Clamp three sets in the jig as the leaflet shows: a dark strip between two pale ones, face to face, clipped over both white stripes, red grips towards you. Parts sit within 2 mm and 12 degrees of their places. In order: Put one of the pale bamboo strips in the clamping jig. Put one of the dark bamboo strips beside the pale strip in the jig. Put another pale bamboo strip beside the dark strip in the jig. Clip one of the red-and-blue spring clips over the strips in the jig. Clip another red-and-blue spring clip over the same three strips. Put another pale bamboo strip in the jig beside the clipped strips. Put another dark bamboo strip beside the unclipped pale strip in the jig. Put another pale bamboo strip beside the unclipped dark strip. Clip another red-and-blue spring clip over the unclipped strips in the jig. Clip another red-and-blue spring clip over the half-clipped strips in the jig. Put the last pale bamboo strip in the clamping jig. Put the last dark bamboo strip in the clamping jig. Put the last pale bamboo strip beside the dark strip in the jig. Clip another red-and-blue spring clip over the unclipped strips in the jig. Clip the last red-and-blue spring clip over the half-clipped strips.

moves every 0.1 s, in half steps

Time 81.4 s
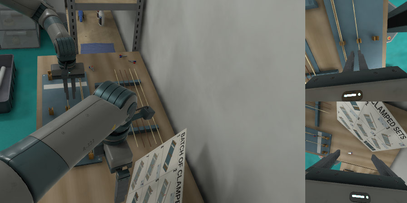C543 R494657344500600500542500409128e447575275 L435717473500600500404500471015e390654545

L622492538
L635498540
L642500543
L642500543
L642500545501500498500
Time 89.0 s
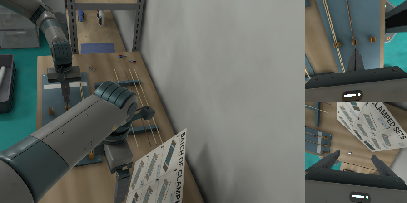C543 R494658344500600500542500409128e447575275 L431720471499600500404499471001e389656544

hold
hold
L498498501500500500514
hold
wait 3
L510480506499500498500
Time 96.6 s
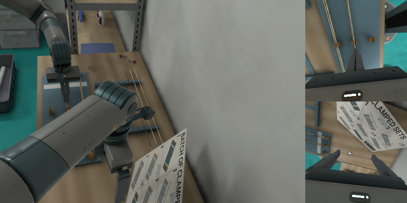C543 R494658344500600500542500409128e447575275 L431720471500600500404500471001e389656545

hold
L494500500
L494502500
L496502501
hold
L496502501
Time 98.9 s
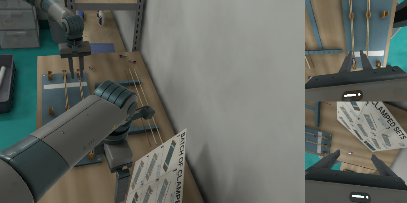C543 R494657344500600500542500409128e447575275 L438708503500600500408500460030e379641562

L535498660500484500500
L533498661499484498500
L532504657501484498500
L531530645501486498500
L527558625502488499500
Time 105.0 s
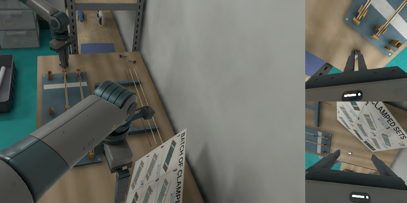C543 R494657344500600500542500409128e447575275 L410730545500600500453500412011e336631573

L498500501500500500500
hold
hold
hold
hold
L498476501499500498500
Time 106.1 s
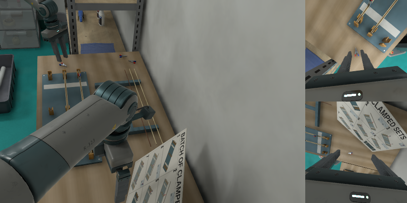C543 R494657344500600500542500409128e447575275 L407718546522597488453500412036e321618577

L478486512471500446500
L485520512480500458500
L492538508489498474500
L495534505
hold
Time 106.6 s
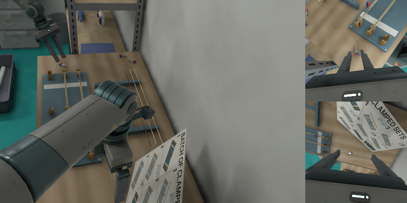C543 R494657344500600500542500409128e447575275 L405722548544587477453500412036e311609576

L498506499
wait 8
L499498498
hold
hold
hold
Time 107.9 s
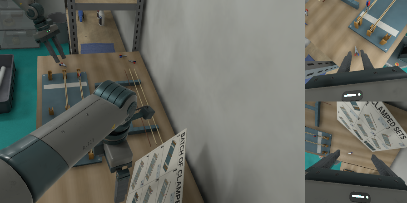C543 R494657344500600500542500409128e447575275 L405723548544586477453500412036e311610576

L498508499
L498516499
L496524499500498500500
L498526499
L498524499
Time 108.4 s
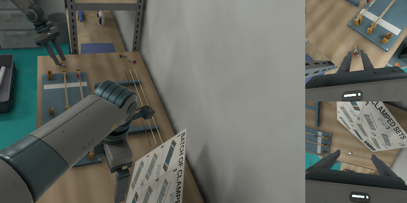C543 R494657344500600500542500409128e447575275 L405727548545586477454500411036e312612576

L498518501
L498512499
hold
hold
hold
L498502501500500500472
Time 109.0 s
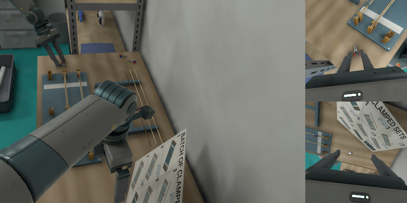C543 R494657344500600500542500409128e447575275 L405729548545586477454500411036e312614575

hold
hold
L500502500
hold
L500502500500500500497
hold
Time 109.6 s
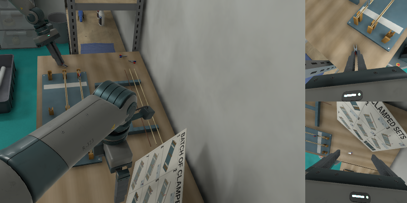C543 R494657344500600500542500409128e447575275 L405729548545586477454500411009e312614575

hold
hold
L499476498
L501448496498498501500
L506408482494492502500
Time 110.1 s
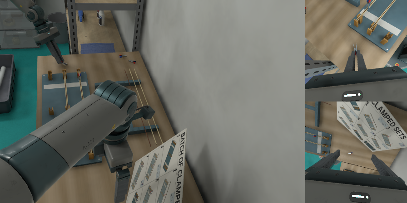C543 R494657344500600500542500409128e447575275 L405724548544586477455499411009e311612576

L511386462487484506500
L523392423472472512500
L535414389457458518500
L542448364448448524500
L548472355445444527500
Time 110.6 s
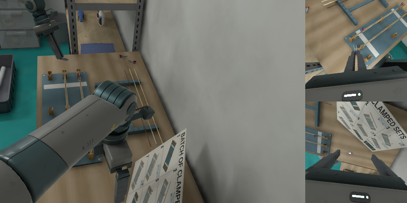C543 R494657344500600500542500409128e447575275 L411706529542585467481473406009e311608577

L549484350444444531500
L547490351445444533500
L546488349445446535500
L547490351446446537500
L547490351447446541500e572614460
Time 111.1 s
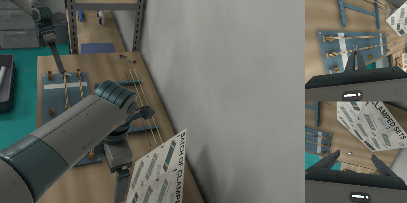C543 R494657344500600500542500409128e447575275 L421704497538578451528440425009e323630572

L547490351447448543500
L547490351448450545500
L547488351448450547500
L548488353449452551500
L546488353450452553500e576606411
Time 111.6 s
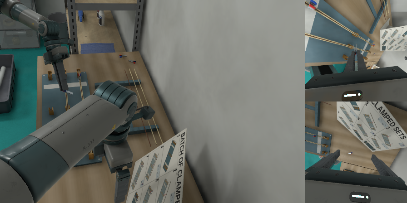C543 R494657344500600500542500409128e447575275 L431702466532569436571437468009e338654559

L548488353452454554500e576600403
L546488353452456554500e572592396
L548488353453458556500
L546488355453460558500
L546490355454462562500
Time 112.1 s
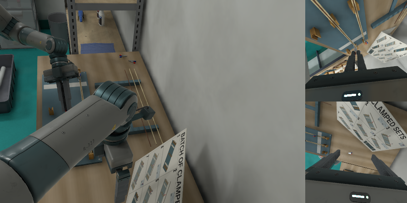C543 R494658344500600500542500409128e447575275 L442700434528557423595470511009e353674536

L544498362458466559500
L534520394469474546500
L519544433479484530500e512530430
L508544469e501514467
L501532489e498506486
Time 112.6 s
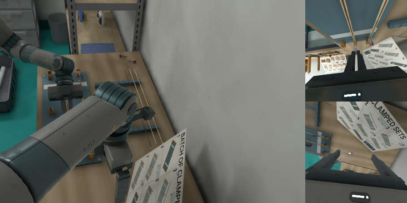C543 R494657344500600500542500409128e447574275 L448706416525550417596500528009e359684517

Le498502494
hold
hold
L496500501
L497500503500498500500
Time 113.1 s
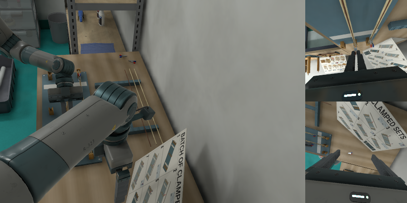C543 R494658344500600500542500409128e447574275 L448707416525550417596500528009e359684516

hold
L499498502
hold
L498500501
L498508501
L498514501
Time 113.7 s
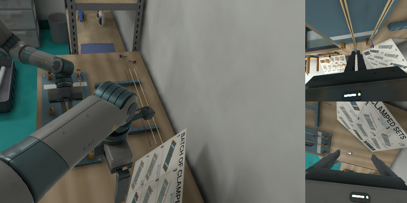C543 R494658344500600500542500409128e447574275 L448708416525550417596500529009e358685516

L498518501
L498518501
L498516501
L496512501
L496508501
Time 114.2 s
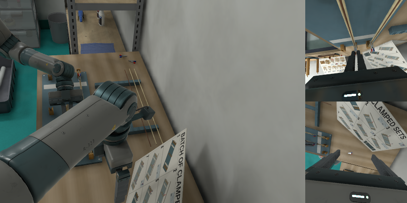C543 R494657344500600500542500409128e447574275 L448712416525550417596500529009e357685515

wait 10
L499498502
hold
hold
L497498503
hold
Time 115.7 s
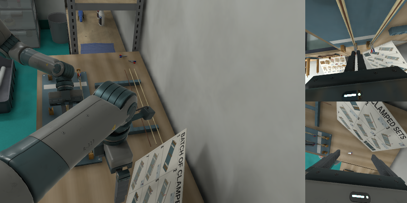C543 R494657344500600500542500409128e447574275 L448712417525550417596500529009e357685515

L497500503
hold
hold
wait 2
L496498499
hold
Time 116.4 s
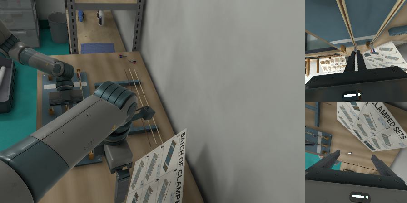C543 R494657344500600500542500409128e447574275 L447713417525550417596500529009e357685515

hold
hold
L498496501500500500531
hold
hold
hold
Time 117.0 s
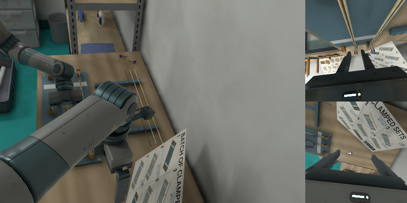C543 R494657344500600500542500409128e447574275 L447712417525550417596500529040e357685515

hold
hold
L498476501
L500450506
L507424527508502498500
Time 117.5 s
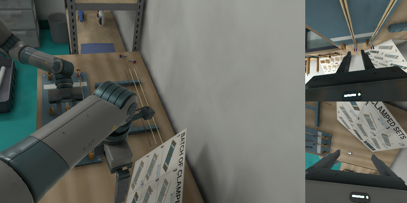C543 R494657344500600500542500409128e447574275 L447708417525550417596500529040e357685516

L517418557515504496500
L530442597525506493500e558454576
L541478630533508493522
L547506651537510492500
L550516656539512492500
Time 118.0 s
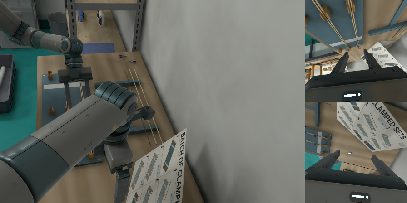C543 R494657344500600500542500409128e447574275 L455700440524565428597489523062e367676530

L549518659542512493500
L549518659542512493500
L549518661542512495500
L549518661542514495500
L551516660540514495500
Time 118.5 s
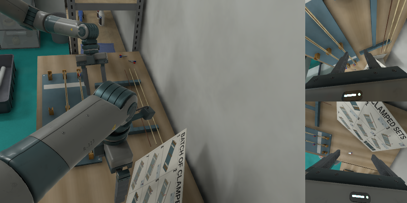C543 R494658344500600500542500409128e447575275 L467705473522583448598480509062e375663544

L549518661541516497500
L549516661541516497500
L550516663543516497500
L550514663543516499500
L550514663541516499500
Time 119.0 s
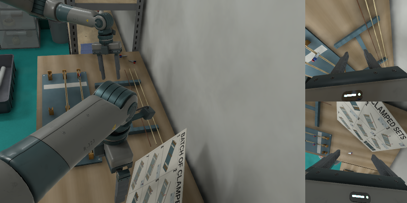C543 R494658344500600500542500409128e447575275 L478709507518594472597478491062e384651552

L549512661542516501500
L548514663542516501500
L549512661540516504500
L548512663540516504500
L550512663541518506500
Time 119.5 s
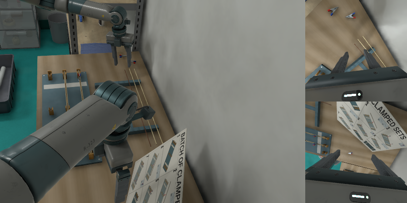C543 R494658344500600500542500409128e447575275 L489712541514599497595486474062e394640554

L549512661541518506500
L548516657541518506500
L544522650539516506500
L532538613530512504500
L521552571519508503500
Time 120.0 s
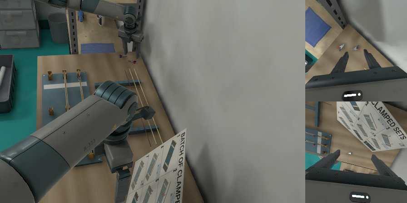C543 R495658344500600500542500409128e447575275 L499717571510597520592499460062e408633548

L509548533
L501534512
L499516502
hold
hold
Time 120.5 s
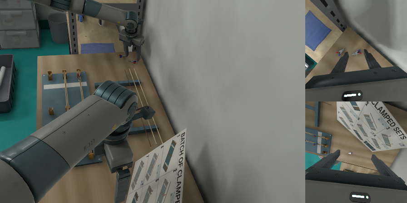C543 R494657344500600500542500409128e447575275 L500723574510597523591500459062e412634544

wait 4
L496498499
hold
hold
hold
L496506499
L496516499502502499500
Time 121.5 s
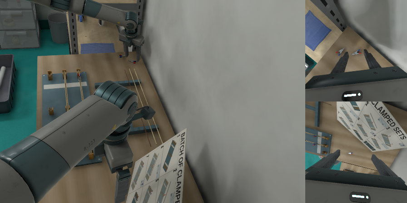C543 R494658344500600500542500409128e447575275 L500723574510597523591500459062e412634544

L496524499
L496526499
L496522501
L496518501
L498510501
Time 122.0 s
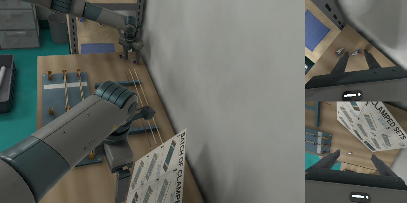C543 R494658344500600500542500409128e447575275 L500728574511597524591500459062e413636541

L498506501
hold
hold
hold
L496498499500502500478
hold
